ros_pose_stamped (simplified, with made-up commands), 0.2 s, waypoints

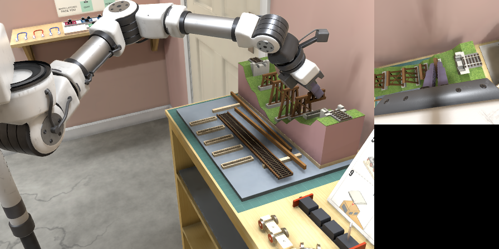R 897 5 163, 63 2 -77, 1 -100 -2, 7. Camera 343 -673 589, 26 82 -52, 94 -34 -7
pose: {position: {x: 0.8975, y: 0.0051, z: 0.1632}, orientation: {x: -0.941, y: 0.000, z: -0.337, w: 0.012}}
gripper: {position: 0.0066}

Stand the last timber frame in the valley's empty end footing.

pose: {position: {x: 0.9019, y: 0.0032, z: 0.1492}, orientation: {x: -0.941, y: 0.001, z: -0.339, w: 0.011}}
gripper: {position: 0.0065}
